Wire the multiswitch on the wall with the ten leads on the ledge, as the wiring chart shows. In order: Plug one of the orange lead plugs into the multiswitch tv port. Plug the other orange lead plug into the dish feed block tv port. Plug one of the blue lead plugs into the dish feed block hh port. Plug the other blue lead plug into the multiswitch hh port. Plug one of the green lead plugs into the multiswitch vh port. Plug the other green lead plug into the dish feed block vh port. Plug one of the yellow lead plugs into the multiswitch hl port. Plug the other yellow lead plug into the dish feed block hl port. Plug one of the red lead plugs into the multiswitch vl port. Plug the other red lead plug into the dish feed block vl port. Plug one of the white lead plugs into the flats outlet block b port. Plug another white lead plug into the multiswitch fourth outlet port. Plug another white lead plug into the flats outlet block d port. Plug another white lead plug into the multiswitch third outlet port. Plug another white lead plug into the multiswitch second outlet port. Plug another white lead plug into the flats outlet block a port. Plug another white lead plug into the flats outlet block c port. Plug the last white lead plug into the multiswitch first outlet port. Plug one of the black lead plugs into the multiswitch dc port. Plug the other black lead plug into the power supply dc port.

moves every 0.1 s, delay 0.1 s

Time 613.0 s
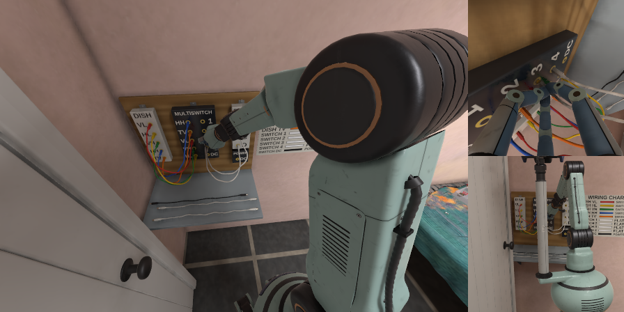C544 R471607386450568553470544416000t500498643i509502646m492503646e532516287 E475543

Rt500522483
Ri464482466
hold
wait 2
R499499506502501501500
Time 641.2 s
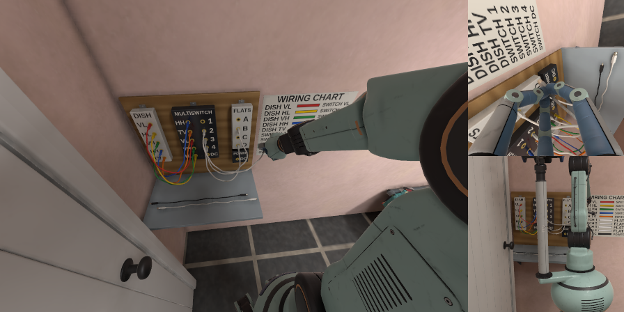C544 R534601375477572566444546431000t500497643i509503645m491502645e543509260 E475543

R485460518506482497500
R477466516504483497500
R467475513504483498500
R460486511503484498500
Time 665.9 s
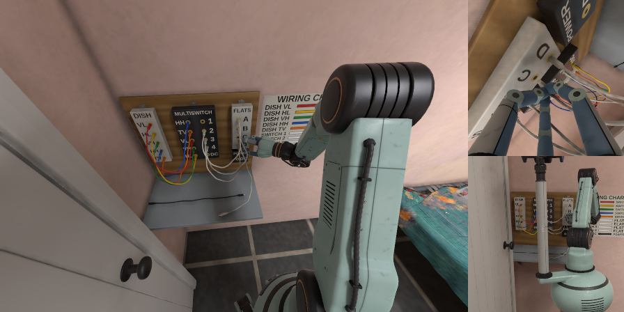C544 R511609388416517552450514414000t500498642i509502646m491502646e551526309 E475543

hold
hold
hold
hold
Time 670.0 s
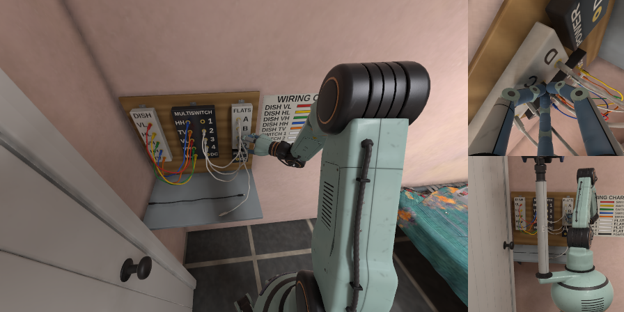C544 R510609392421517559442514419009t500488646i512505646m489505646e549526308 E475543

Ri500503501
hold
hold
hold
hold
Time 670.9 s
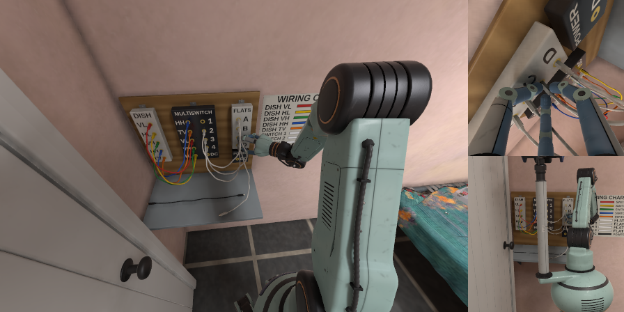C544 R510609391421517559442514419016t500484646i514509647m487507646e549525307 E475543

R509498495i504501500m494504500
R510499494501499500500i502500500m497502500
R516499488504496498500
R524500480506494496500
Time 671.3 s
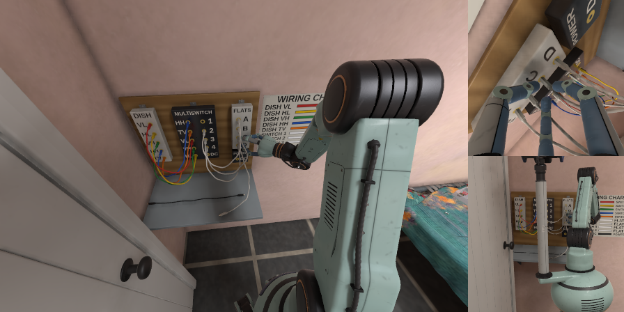C544 R515608388421516558443515419026t500479646i518511647m482511646e552524306 E475543

R527502472509491494500
R525504466511489492500
R517506465511488492500
R510509464511487492500
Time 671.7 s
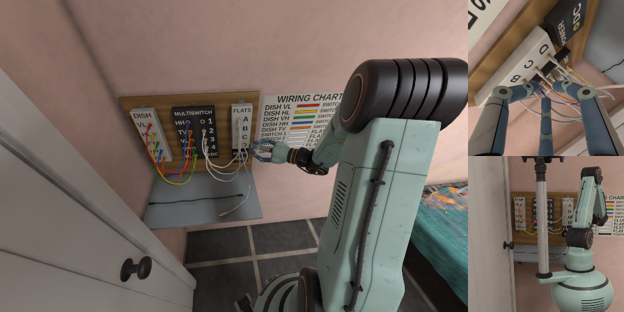C544 R525609375415517550457532416026t500479646i518511647m482511646e558523304 E475543

R504512465511487492500
R498514466512486492500
R493516468512486492500
R490518470511487493500
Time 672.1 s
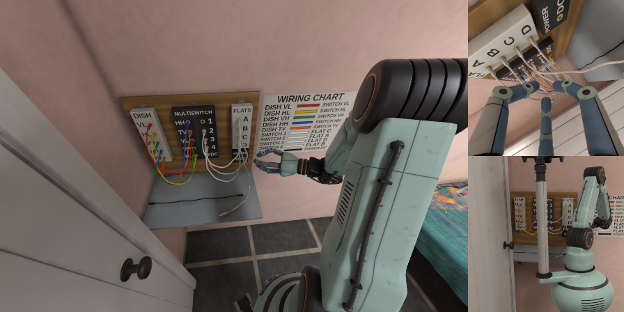C544 R526614360409520536478551417026t500479646i518511647m482511646e561524304 E475543

R487520471511487493500
R485521472511486492500
R484522474511486492500
R482523475511487492500
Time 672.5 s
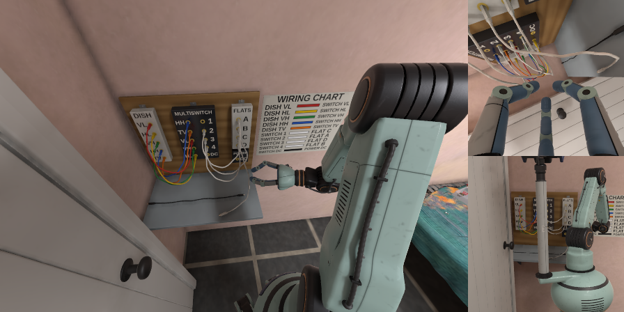C544 R520623347406526522500566425026t500479646i518511647m482511646e561526307 E475543

R482523476511487492500
R482524476511487493500
R483524477510487493500
R482524478510487492500
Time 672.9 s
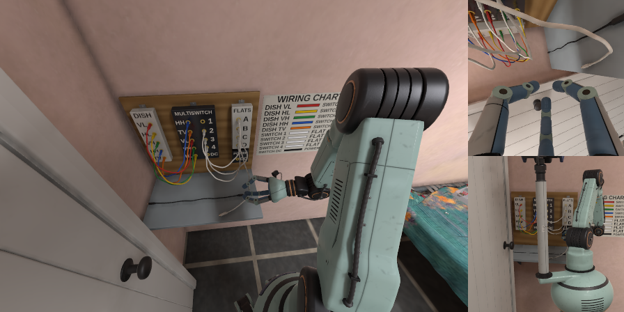C544 R512634336406534509521576439026t500479646i518511647m482511646e558529312 E475543

R482524479511487492500
R483524480511487493500
R483524482511487493500
R483524485511486493500
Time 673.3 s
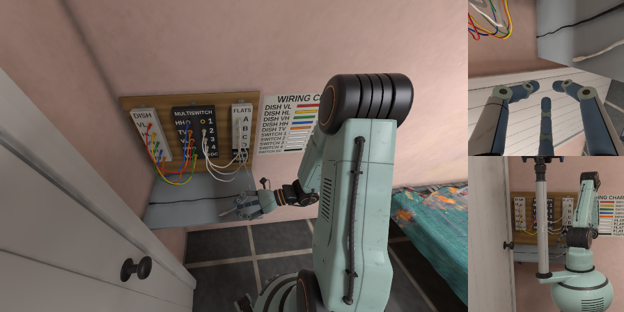C544 R504645326410543497541581459026t500479646i518511647m482511646e551532316 E475543

R483524489510486493500
R484524493510486493500
R485523498510486493500
R486522504510486493500
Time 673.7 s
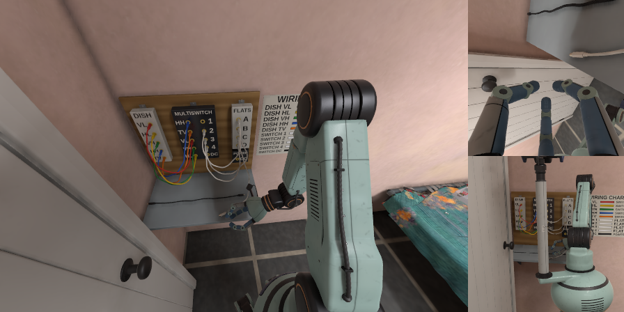C544 R497656322417554486556581482026t500479646i518511647m482511646e543536320 E475543

R488518511510486493500
R490514517511486493500
R493509524511487493500
R495506528510487493500
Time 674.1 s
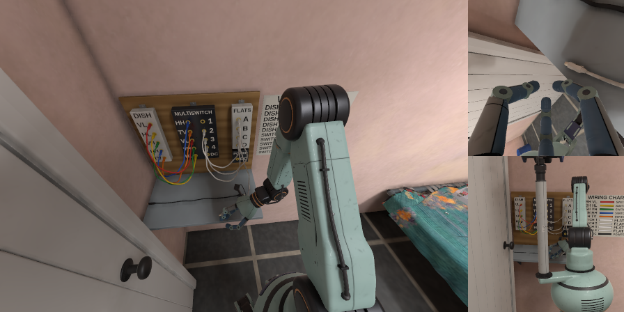C544 R492664327427565478565576508026t500479646i518511647m482511646e536538321 E475543

R496505526509489493500
R496506522508491494500
R498506514505494496500
R499505506
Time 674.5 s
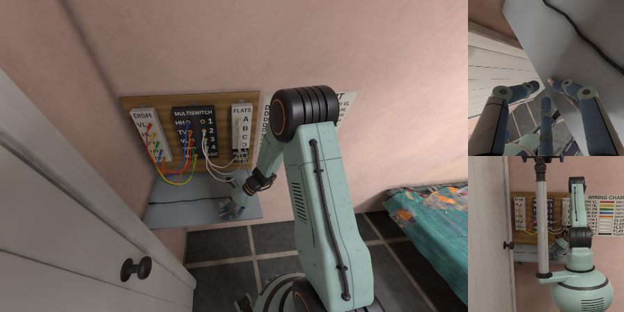C544 R490667337437574476569567527026t500479646i518511647m482511646e533539322 E475543

R500503502501500500500
R500501501501500500500
hold
hold
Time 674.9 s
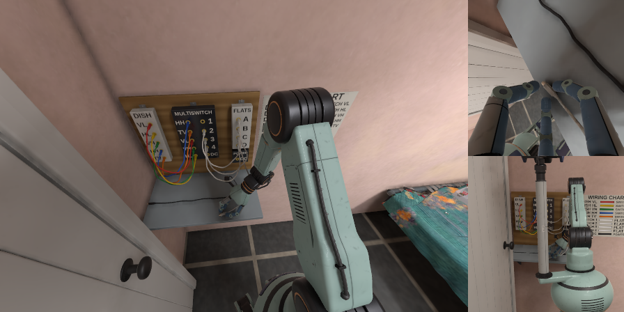C544 R490668338438575476569566529026t500479646i518511647m482511646e533540322 E475543

R501501498498501502500
R501503496497501503500
R501506497
R500507499499500501500t500504500i496497500m504498500
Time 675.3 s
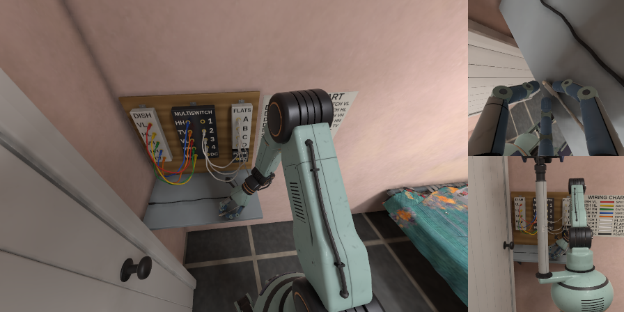C544 R491669337436572475567569527026t500479646i518511647m482511646e533542324 E475543

R500505500
R500503500t500504500i496497500m504498500
Rt500504500i495497500m504497500
R500501500t500504500i495497500m504497500
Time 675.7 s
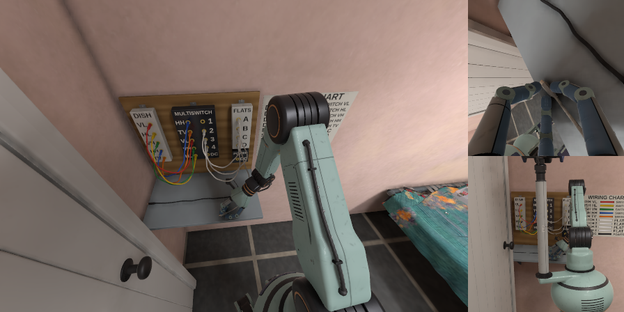C544 R491671337435572474567569526016t500484646i514508647m486508646e533543325 E475543

Rt500504500i495497500m504497500
Rt500504500i495497499m504497500
Rt500504500i499500499m500500499
Rt500504500
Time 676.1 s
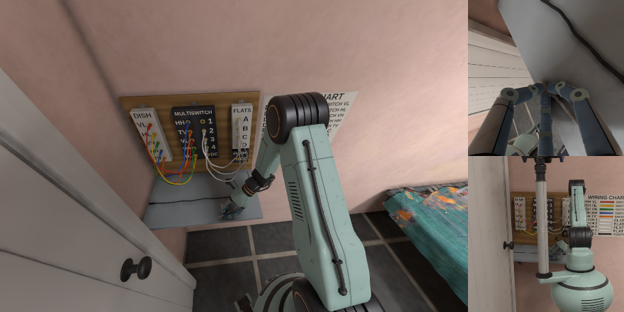C544 R491671337435572474567569526007t500489646i510505647m489506647e533543325 E475543

Rt500504501m499501500
Rt500504500
Rt500505500
Rt500507496i490495495m510495495
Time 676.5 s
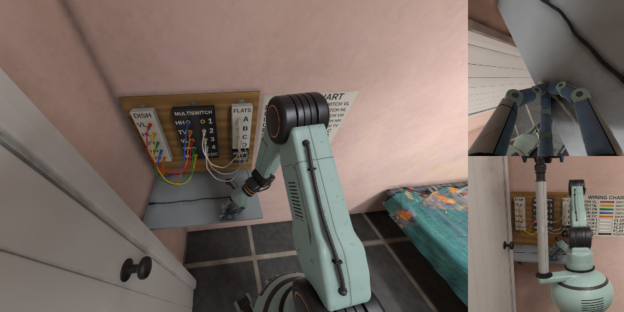C544 R491671337435572474567569526005t500494647i510506646m488507647e533543325 E475543

Rt500502500i496498500m505498500
Ri499499500m500501500
Rt500502499i497499498m503499498
hold
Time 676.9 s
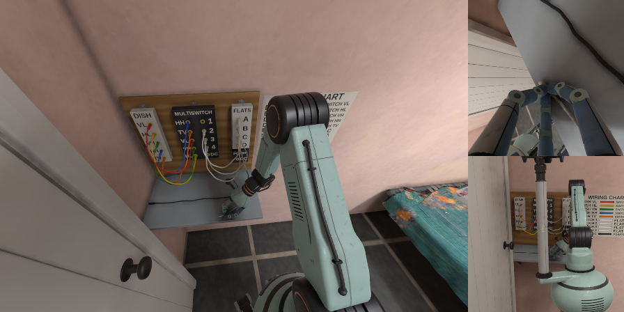C544 R491671337435572474567569526002t500495647i509505647m489505646e533543325 E475543

Rt500504498i496498498m505498498
R500501500
hold
hold
hold
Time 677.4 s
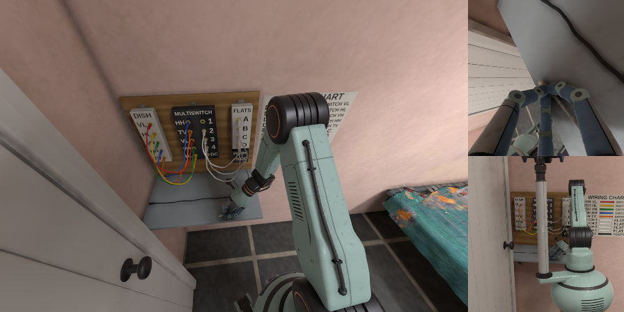C544 R491671337435572474567569526001t500496646i509505646m490505646e533543325 E475543

R500501500
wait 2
R500499500
R500498500t500499499i498500499m502500499
R500498500t500492500i503502500m498502500
R500498500t500487500i506504500m495504500
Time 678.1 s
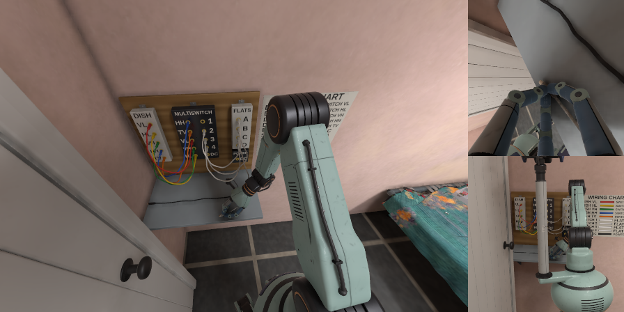C544 R491671337436572474567569526003t500494646i510505646m490505646e533543325 E475543

Ri506504500m494504500
hold
Rm498501500
hold
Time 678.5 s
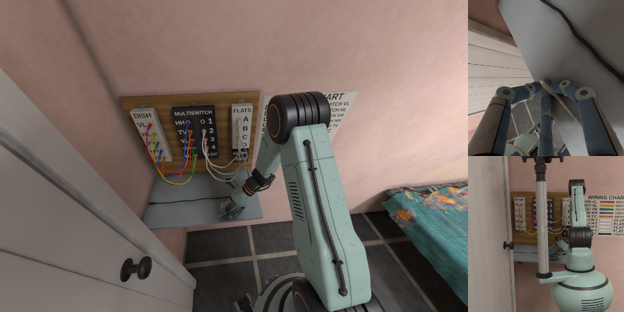C544 R491670337435572474567569526019t500483646i515509646m484509646e533543325 E475543

hold
hold
hold
hold
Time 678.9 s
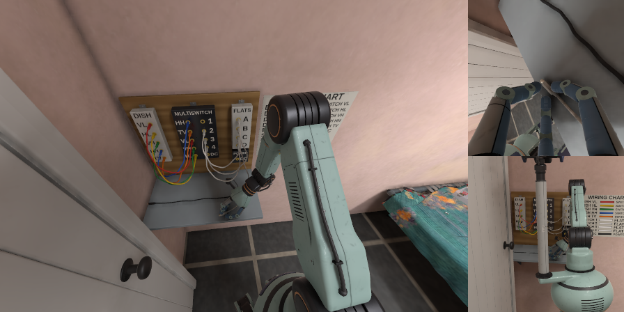C544 R491670337435572474567569526020t500483646i516509646m484509646e533543325 E475543

hold
hold
hold
R499500501
R498501501
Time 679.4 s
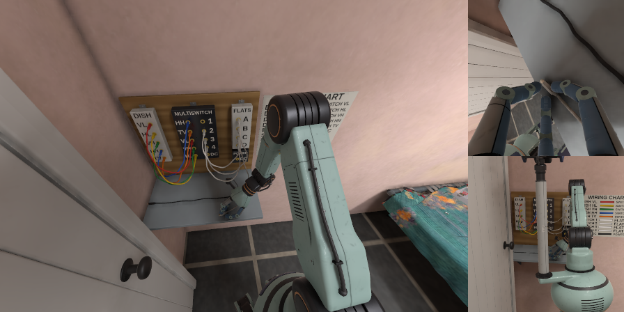C544 R491670337435572474567569526020t500483646i516509646m484509646e533543325 E475543

R498501501
Rt500504500i496498500m504498500
R500501500
Rt500504500
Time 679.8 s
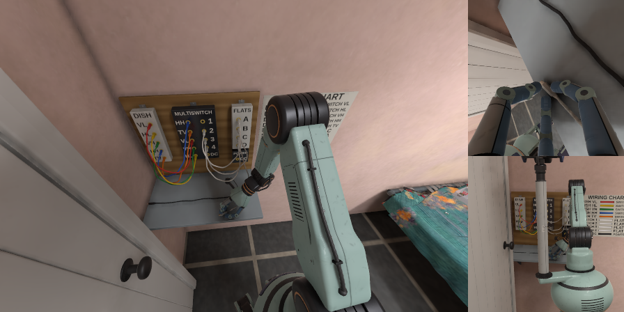C544 R490671338435572474567569526015t500485646i514508646m487508646e533543325 E475543

R500501500t500504500i496498500m504498500
Rt500504500i496498500m504498500
Rt500504500i501500500m499500500
Rt500504501i501501500m499501500
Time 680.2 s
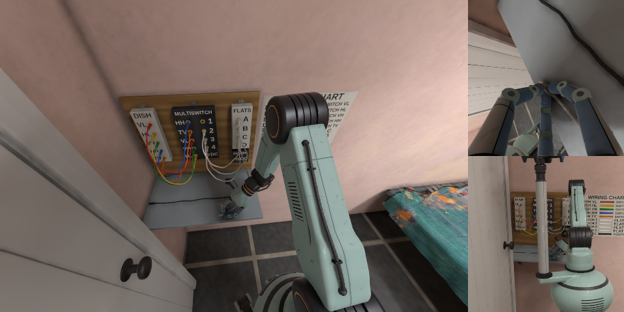C544 R490671338435572474567569526008t500490646i512506647m488506647e533543325 E475543

Rt500504500
Rt500505500
Rt500503498i494497497m506497497
Rt500511492i482490489m518490489
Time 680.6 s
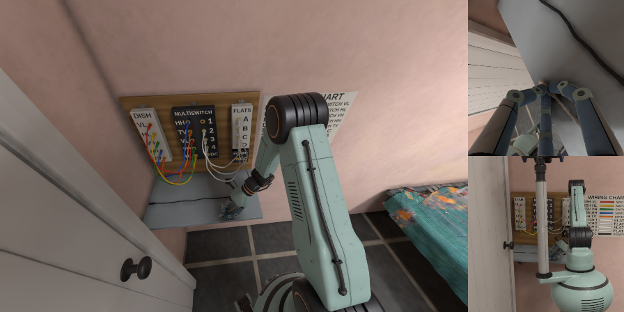C544 R490671338435572474567569526006t500495646i512507647m488507647e533543325 E475543

Rt500520485i471484478m529484478
Rt500525480i466481469m533482469
Rt500523482i467483470m533483470
hold
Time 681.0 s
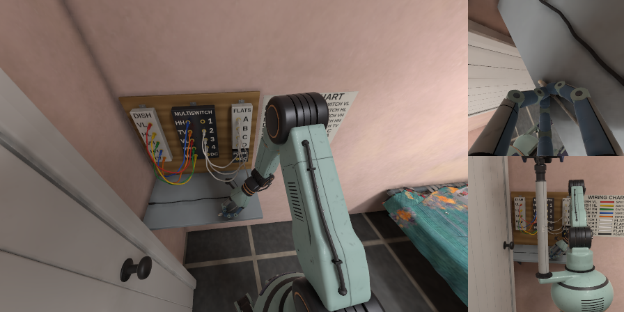C544 R490671338435572474567569526000t500499643i510503645m490503645e533543325 E475543

hold
R500497498500501500500t500521484
R500493495500502499500
R501490484501506497500
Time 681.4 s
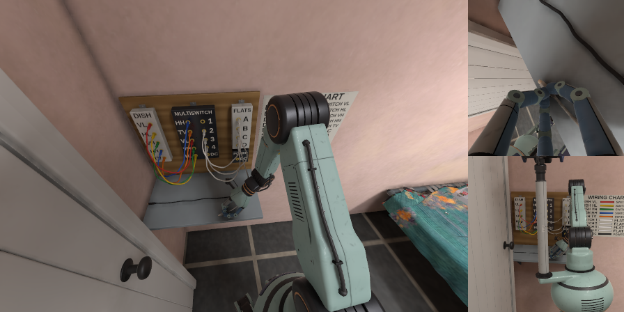C544 R490670337436572475568569525000t500499642i510503645m490502645e533542324 E475543

R500487473501510496500
R496482468501513493500
R491478470502515491500
R481471479503516492500
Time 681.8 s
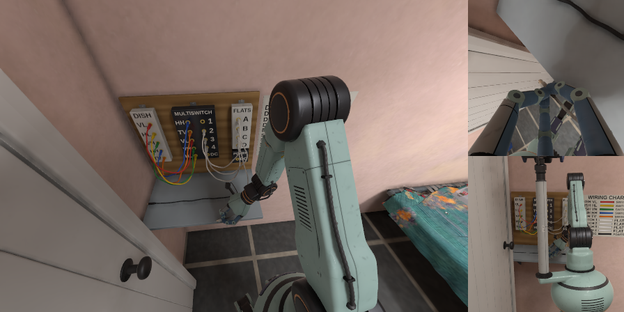C544 R488662325440579489578561513000t500499642i510503645m490502645e531528309 E475543

R471465490504516494500
R467462499504517496500
R468461503504517498500
R471460505505518500500
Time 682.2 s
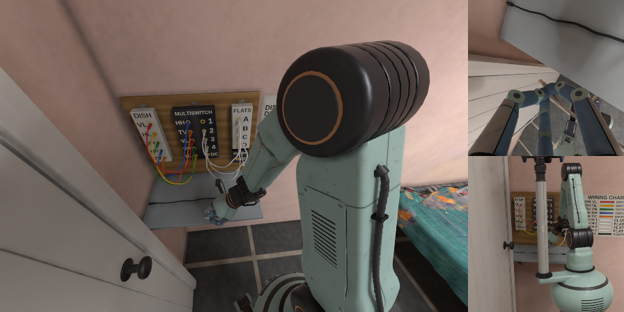C544 R475646324445583509583555495000t500499642i510503645m490502645e530516285 E475543

R478461505506518501500
R485460505506519501500
R492460505505519502500
R498459506505519504500
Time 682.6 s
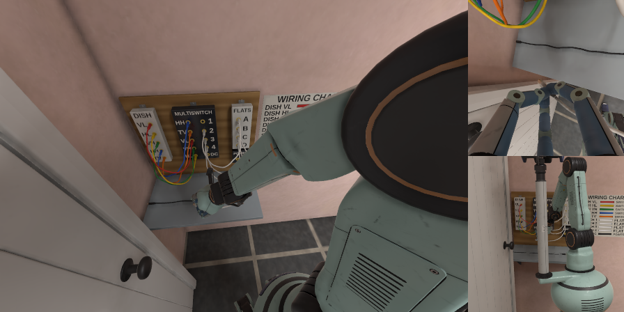C544 R468629326450581531578557477000t500500642i509503645m490502645e539510269 E475543

R503458507504518504500
R506458508503518503500
R507457510502518503500
R508454513501519504500
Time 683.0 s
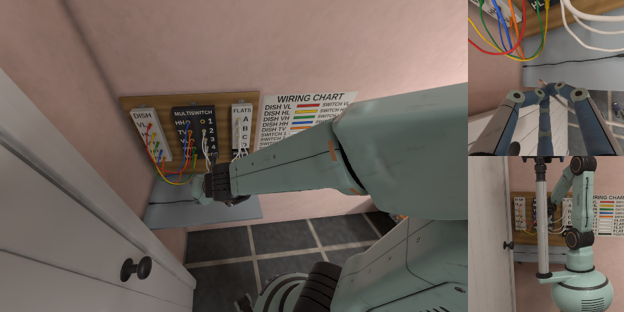C544 R471610330457576548566563459000t500500642i509503645m490502645e551508257 E475543

R508454517501519504500
R507455522501519503500
R506457527500519503500
R505460534499519503500
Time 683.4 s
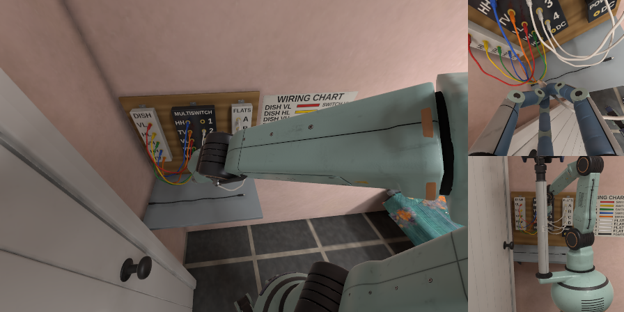C544 R474590340468574559548566443000t500500642i509503645m490502645e557509252 E475543

R503467540499519503500
R500475546499519503500t500495503i497501500m503502500
R496484551498518503500t500506496i483493490m517494490
R492495553498517503500t500517488i472485477m529486477
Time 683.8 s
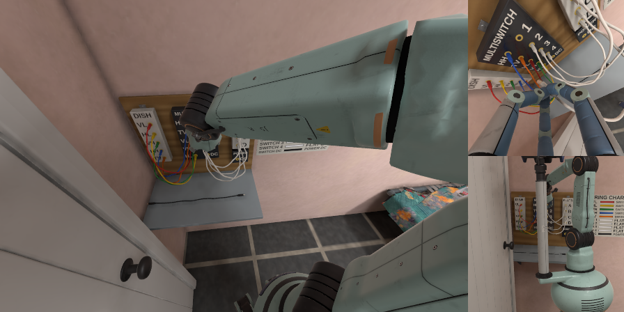C544 R475579359481575563527566430000t500497644i509504645m491504645e546508261 E475543

R490504552499515502500t500524482i467482469m533482469
R489509547499512502500m532482470
R491510534500508502500t500498503i499499502m501500502
R496506516
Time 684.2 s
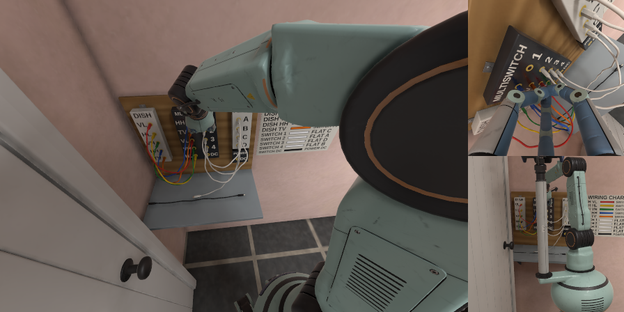C544 R471582378491577563511564424000t500498644i507505645m492504645e533512275 E475543

Rt500498503
Ri494497499m506497499
Rt500502499i493497497m507497497
Rt500504498i492497496m507497496
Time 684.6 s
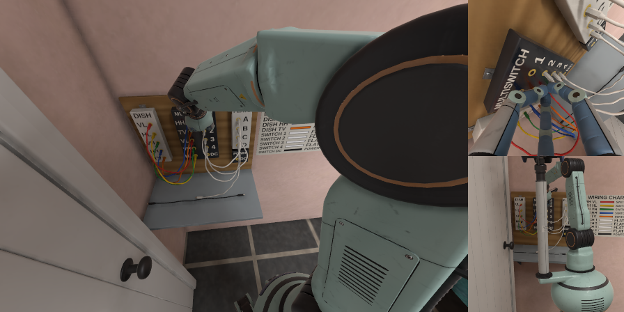C544 R471582379491576564511565425000t500495647i509504648m491504648e532512276 E475543

Ri492497496m507497496
R500500499i493497496
R501500495500499500500t500499499i497499497m503499497
R502500488499497500500t500489500i505503499m495504499
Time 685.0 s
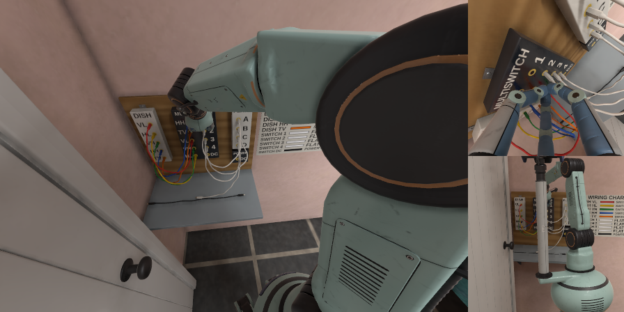C544 R471582378490576564511565425000t500496646i508505648m491504647e533512275 E475543

R504503474499493499500t500483500i510506499m491506499
R504508462498490498500m491506500
R502515454498488498500
R499522452497486498500
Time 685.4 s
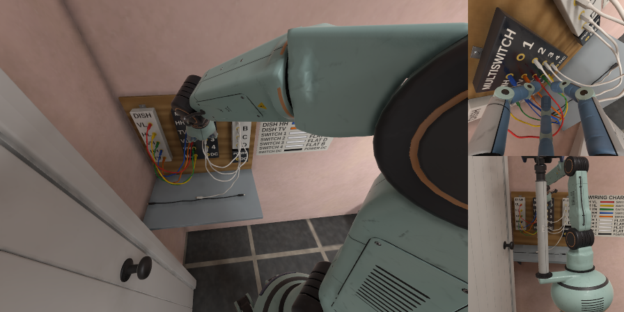C544 R472586363483577561523563426024t500479646i517510647m483510646e541509266 E475543

R496528455497485498500
R493533459496485498500
R492538462496485498500
R493541465496485498500
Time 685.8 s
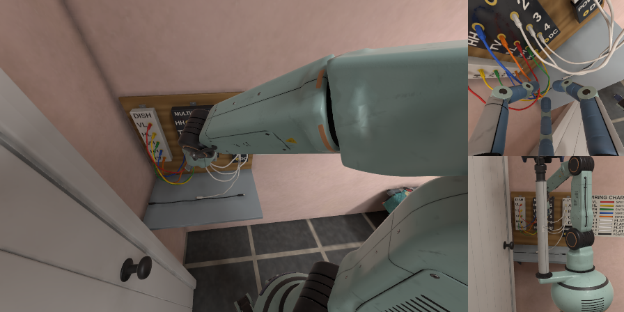C544 R469600345473580553541559431026t500479646i518510647m482511647e545509262 E475543

R495544468496485498500
R495545471496485498500
R496546473496485498500
R496547474495485498500
